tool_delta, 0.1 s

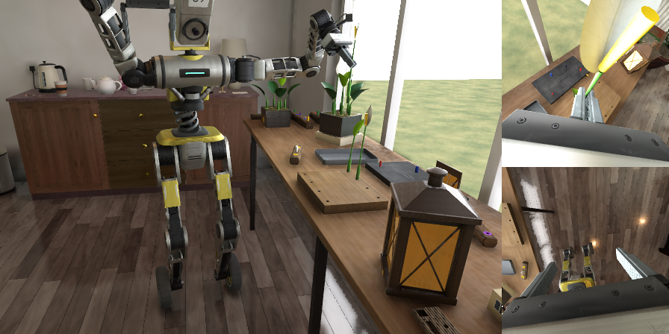R -277 12 1040, 0 100 0, -94 0 -35, 110. L 354 94 1282, 49 68 -55, -74 -1 -67, 4. Base. Camera 1315, 0 35 94, 100 -1 0

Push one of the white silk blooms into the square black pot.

R500500500 L506460454496500504496 B500500500
